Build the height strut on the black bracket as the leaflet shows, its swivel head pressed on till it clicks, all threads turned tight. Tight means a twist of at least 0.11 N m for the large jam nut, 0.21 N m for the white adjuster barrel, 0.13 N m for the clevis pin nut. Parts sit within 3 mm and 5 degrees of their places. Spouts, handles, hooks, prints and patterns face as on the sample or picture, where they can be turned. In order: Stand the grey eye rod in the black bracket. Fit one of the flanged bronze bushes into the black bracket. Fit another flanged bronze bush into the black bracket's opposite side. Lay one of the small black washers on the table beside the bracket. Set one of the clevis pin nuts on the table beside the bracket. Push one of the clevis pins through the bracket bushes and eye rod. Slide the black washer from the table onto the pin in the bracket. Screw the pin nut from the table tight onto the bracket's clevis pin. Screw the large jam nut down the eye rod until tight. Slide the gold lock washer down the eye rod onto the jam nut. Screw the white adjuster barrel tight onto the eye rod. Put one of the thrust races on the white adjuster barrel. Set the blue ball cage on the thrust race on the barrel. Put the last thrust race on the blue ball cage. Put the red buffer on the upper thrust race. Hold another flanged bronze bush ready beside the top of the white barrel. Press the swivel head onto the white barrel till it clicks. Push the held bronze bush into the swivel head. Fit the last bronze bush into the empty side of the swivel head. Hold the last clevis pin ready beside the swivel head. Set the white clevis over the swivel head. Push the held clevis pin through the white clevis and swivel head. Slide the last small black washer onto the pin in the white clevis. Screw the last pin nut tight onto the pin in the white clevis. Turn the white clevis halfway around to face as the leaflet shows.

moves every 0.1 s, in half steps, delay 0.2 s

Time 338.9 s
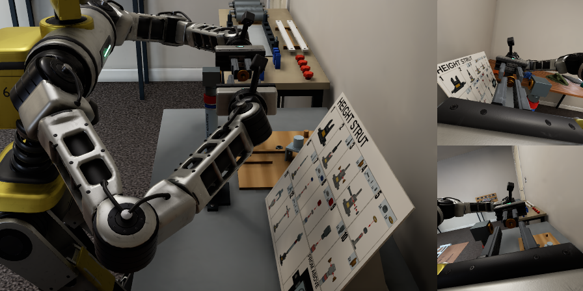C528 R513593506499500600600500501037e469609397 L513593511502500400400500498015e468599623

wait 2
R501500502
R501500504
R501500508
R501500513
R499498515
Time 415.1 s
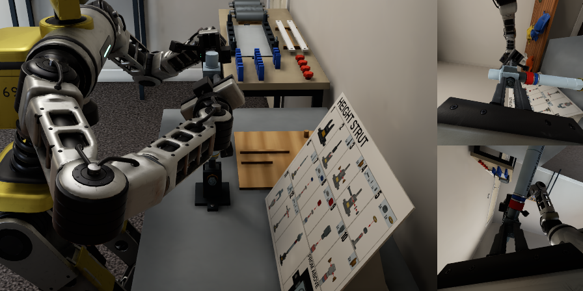C528 R497593502498500600413550499016e461588386 L497593517502500400509600500020e450627616

R500500500501500431500 L499498498499500565500
R502502499500500406500 L500500500500500588500
R502502499500502393500 L501500502498500601500
R503502501500502399500 L500500500499500597500
R502500499499500415500 L500500500499500582487
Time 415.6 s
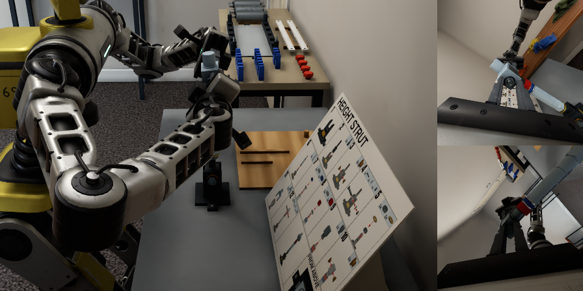C528 R497593502498500600451587499016e461591386 L497593517502500400455589499027e451622620

R502500499500500451500 L500500500499500548500
R502500499500500483500 L501500502499500513500
L500500500500500500500
R502500499500502504500 L500500500501500502492
R500502500500502532500 L500500500500500506492
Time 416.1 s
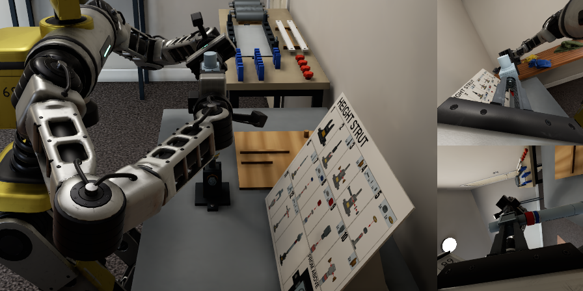C528 R498593502498500600500600500016e460595386 L497593517502500400419558498017e451617623

R500502500498500563500 L500500500500500511492e502490506
R500502500499500580500 L500500500501500513500
R500502500499500580500 L500500500501500513500
R500502500498500550500 L500500500499500509500
hold
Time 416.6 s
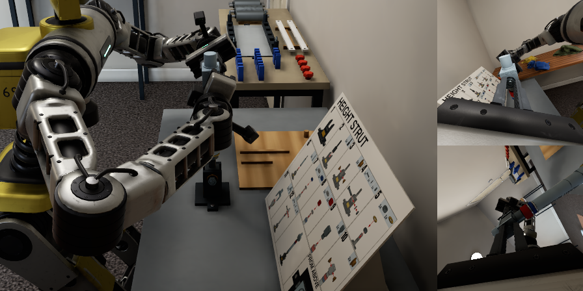C528 R497593502498500600461592500016e460592386 L497593517502500400414552499016e452616624

hold
R502502499500500500500
hold
hold
R500500500500502504500 L500500500501500457500
R500500500498502507500 L500500500502500416500
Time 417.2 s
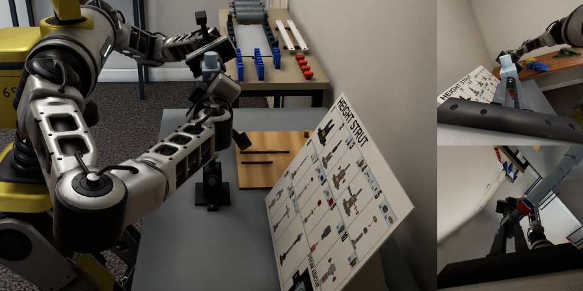C528 R498593502498500600441581499016e461591386 L497593517502500400412548498016e452615624

R500500500498500507500 L500500500501500414500
R500500500500500506500 L500500500501500429500
L500502500501500457500
hold
hold
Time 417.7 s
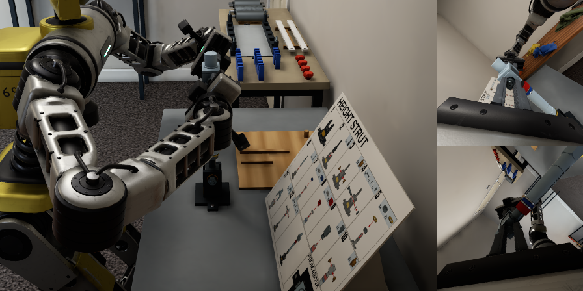C528 R497593502498500600438579499016e461591386 L497593517502500400453588499016e451622620

R502500499500500506500 L500500500500502478500
R500500500499500509500 L500500500502500461500
R500500500499500509500 L500502500501500459500
R500502500499500509500 L500502500500500466500
L500502500500500478500
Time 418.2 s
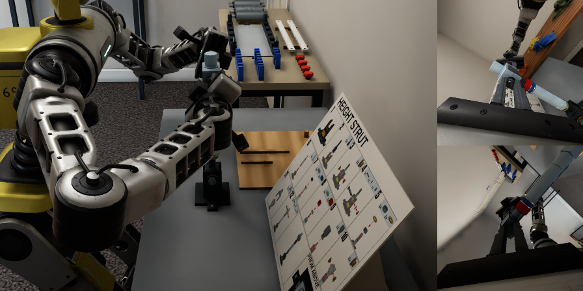C528 R498593502498500600437577499016e461591386 L497593517502500400468595499016e450624619

hold
hold
R501502497500500496514 L500502500501502504514
R501502497500500489500 L500502500501502508500e503490507
R501500497501500491500 L500500500500500506500
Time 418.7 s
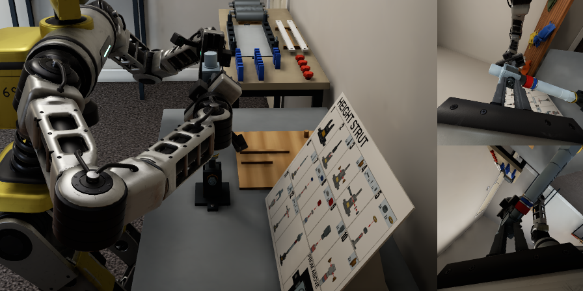C528 R497593502498500600434575499016e461591386 L497593517502499400487599499017e450626617

R500498500
hold
hold
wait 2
R499500492 L500500511
R500500478500500500520 L499498520
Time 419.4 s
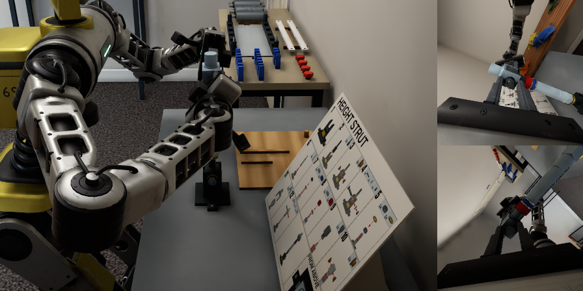C528 R498593502498500600439579499030e460591386 L497593517502500400483599500031e450624618

R499500460 L500494522503500501500
R500500444 L501486519506500500510
R502500437 L499466509513500499500
R501500442 L499446498522500500500
R501500457 L500432489532500500500e582438496
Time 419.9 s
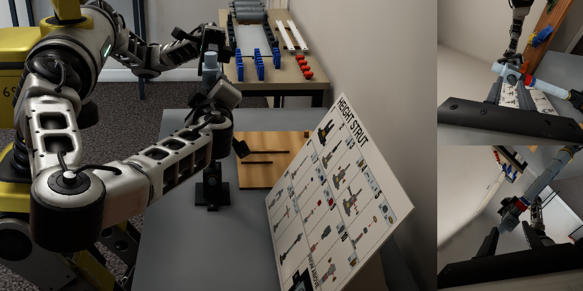C528 R498593495498500600438579499050e453588383 L497592521502501400483598501031e449622621

R500500472 L501430485541500501500e606444470
L501448480549500500500e615432454
L500466478554500501500e604408453
R500500500 L500480478560498500500
L500494478571498501500
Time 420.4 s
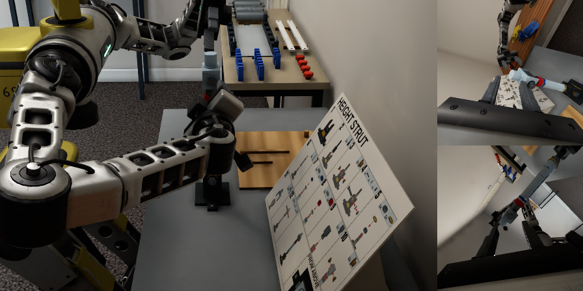C528 R498593483498500600439579499050e446585380 L497576519501535406483592535041e472605617

L500504477579500500500
L500508477584500500500
L499508481581500499500e527358402
L499506485573500500500e498358417
L498504490560500500500e483384429
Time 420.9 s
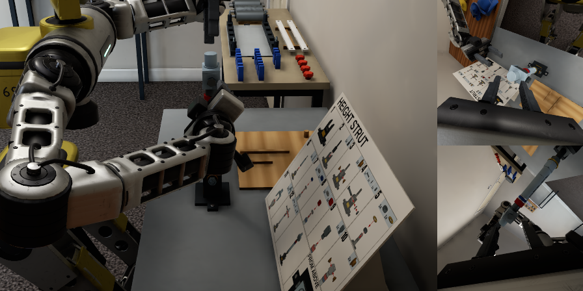C528 R498593483498500600439579499050e446585380 L497574512500587451481548585041e494571596

L501504491542500499500e482420443
L500506496525500499500e486452463
L499510498511500500500e490476485
L500512500e493490498
R500500500
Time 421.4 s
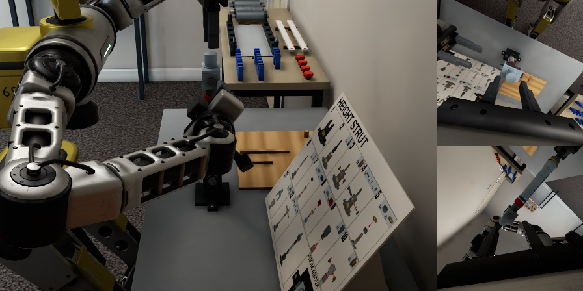C528 R498593483498500600439579499050e446585380 L497576509500600497481503598041e492544578

hold
hold
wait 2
L500504500
L500510500e496492501
L500516500e493488505
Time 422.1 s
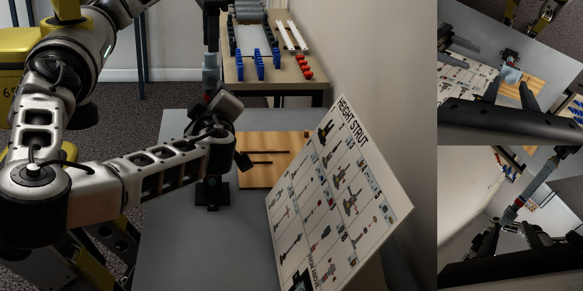C528 R498593483498500600439579499050e446585380 L497578509500600500481500598041e491543578

L498522501e496494506
L498526501
L500526500
L500520500
L500512500
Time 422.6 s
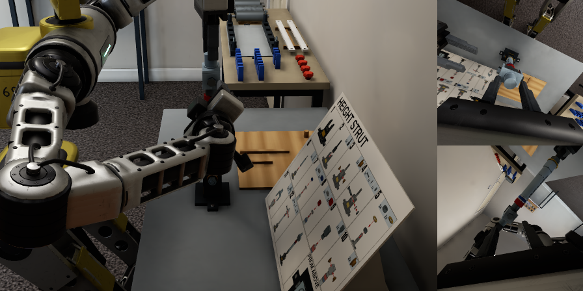C528 R498593483498500600439579499050e446585380 L497583509500600500481500598041e490542580

hold
hold
L500500500502500499482
hold
hold
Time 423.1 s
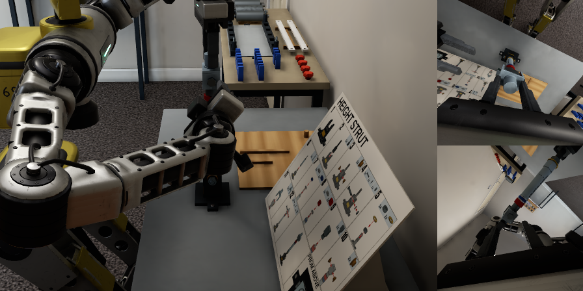C528 R498593483498500600439579499050e446585380 L497586509500600500481500598041e491543580

hold
hold
L500500500500500500496
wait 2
L500500500500490500490
L500500500500478500500
L500500500500458500500
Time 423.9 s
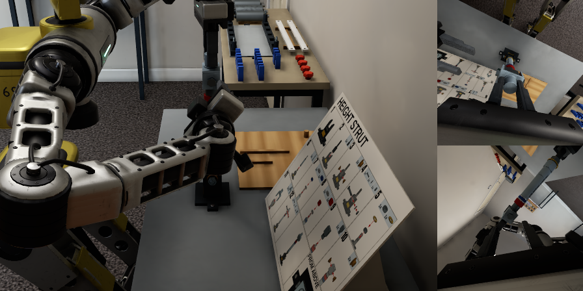C528 R498593483498500600439579499050e446585380 L497586509500600501480499598026e491543580

L500500500500436500500
L500500500500414500500e482472503
L500500500500400500500
L500500500499394498500
L501500502499392498500e474466499
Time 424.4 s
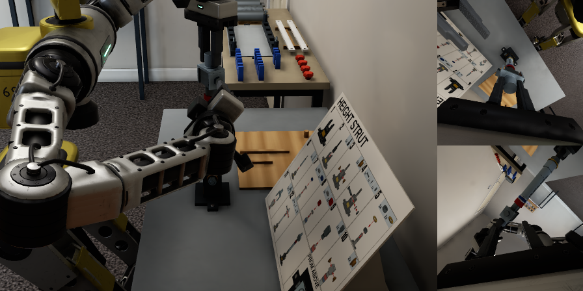C528 R498593483498500600439579499050e446585380 L497586509500600500437500578025e488539580

L501500502500392500500
L501500502500392500500
L500500500502392499500e471466492
L500500500502392499500
L500500500502390499500
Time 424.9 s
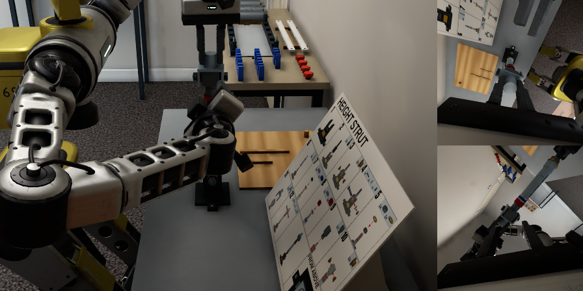C528 R498593483498500600438579499050e446585380 L497586509500600500403500477025e482531580

L501500502500390500500e468466489
L501500502500392500500
L499500503502396499500
L498500501502410499500
L498500501502426499500e470476484
